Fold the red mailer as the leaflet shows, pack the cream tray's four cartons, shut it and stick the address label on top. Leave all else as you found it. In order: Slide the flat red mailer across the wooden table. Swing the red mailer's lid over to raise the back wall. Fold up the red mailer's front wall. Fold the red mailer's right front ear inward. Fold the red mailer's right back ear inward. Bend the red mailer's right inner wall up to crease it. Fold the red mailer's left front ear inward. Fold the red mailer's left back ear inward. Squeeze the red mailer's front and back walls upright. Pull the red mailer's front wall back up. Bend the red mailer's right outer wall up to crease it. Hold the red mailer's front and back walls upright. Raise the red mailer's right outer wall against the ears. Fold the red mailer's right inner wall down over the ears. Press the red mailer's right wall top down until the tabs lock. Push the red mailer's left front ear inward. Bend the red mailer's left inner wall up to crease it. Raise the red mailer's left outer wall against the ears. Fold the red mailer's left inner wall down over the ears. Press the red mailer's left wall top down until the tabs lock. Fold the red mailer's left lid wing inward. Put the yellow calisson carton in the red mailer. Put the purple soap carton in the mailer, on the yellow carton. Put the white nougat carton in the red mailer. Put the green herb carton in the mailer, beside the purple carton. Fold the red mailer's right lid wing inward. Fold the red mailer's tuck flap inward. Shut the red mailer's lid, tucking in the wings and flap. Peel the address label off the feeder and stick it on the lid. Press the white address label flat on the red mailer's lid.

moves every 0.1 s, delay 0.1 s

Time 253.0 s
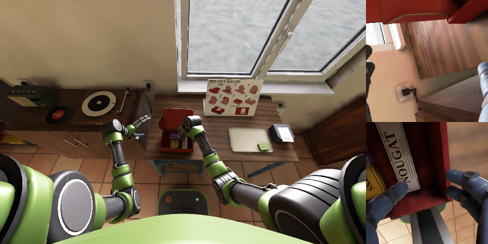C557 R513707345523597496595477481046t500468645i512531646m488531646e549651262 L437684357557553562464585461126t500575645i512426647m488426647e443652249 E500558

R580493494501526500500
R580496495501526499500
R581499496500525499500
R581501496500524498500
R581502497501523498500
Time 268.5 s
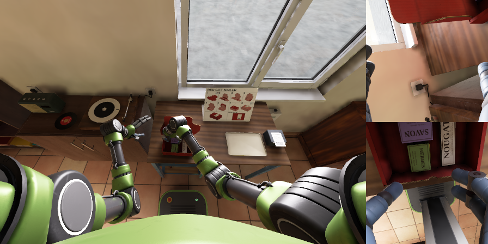C557 R483708344513599499599487495060t500461645i512538647m488538646e539647270 L437684357557553562464585461126t500575645i512426647m488426647e442652249 E500558

hold
R506498499503497499500t500493500i500508500m500508500
R513497498507494498500t500484500i500516500m500516500
R523496497512488496500t500484500i500517500m500517500
R533496497517484494500
R543496498522478492500t500495500i500505500m500505500
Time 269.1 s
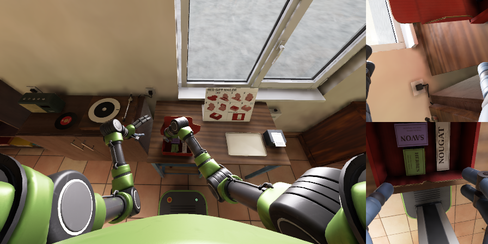C557 R488708344516598511599484503091t500445645i512554647m488554647e542649265 L437684357557553562464585461126t500575645i512426647m488426647e443652249 E500558

R551497501525473490500 L502500498
R556498505528469488500 L507505498
R558499509528466486500 L515512497500499500500
R559500514528465484500 L526522496499498500500
R557500519527463484500 L537531496
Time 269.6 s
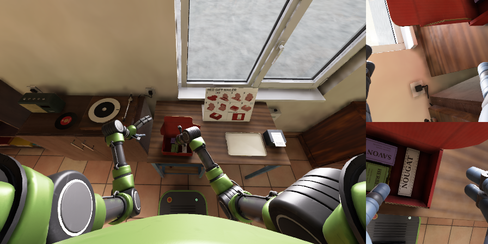C557 R511707349516582555585460535095t500444645i512555647m488555647e553653248 L442688357557553563465585460126t500575645i512426647m488426647e443653248 E500558

R556501523525462483500 L546540495499498501500
R553501526523461483500 L551545493499498501500
R550500528522460483500 L553547493500498501500
R546500530521459484500 L551546493500498501500
R541499532520458485500 L541543499
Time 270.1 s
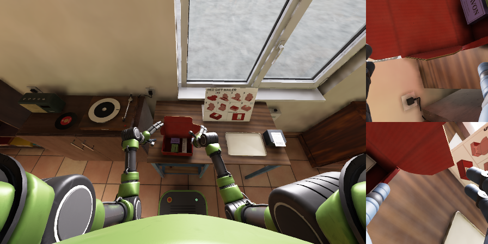C557 R530707361494560580548432555095t500444645i512555647m488555647e556653241 L461706356554555564465584458126t500575645i512426647m488426647e445653242 E500558

R536498534520458486500 L529538504
R530497535520458486500 L516531508
R523497537521458486500 L508524508
R512498539521459486500 L503519506
R502500540520461486500 L501516503499500501500
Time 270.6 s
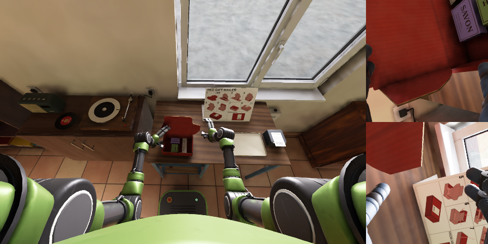C557 R539706375457541580504412547095t500444645i512555647m488555647e556652252 L467717358554555564465584458126t500574646i512426647m488426647e444653245 E500558

R494500537518465487500 L502512503496499504500
R490501534516470488500 L504512504492500507500
R490501528513476490500 L507513508487500511500t500506498
R491501522509483493500 L509514510483500514500t500508497
R494501514505489495500 L511516512481500516500t500510496
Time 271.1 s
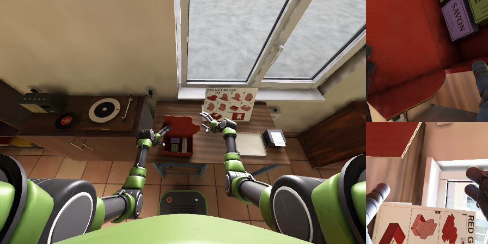C557 R535706387436534569479406528095t500444645i512555647m488555647e558649271 L468720361547568556456573448124t500568648i512426647m488426647e445652254 E500558

L511518511481500516500t500512495
R498500502501498499500 L509517509484500514500t500513495
L506516506487500510500t500514494
L503514502492500506500t500514494
Lt500514494
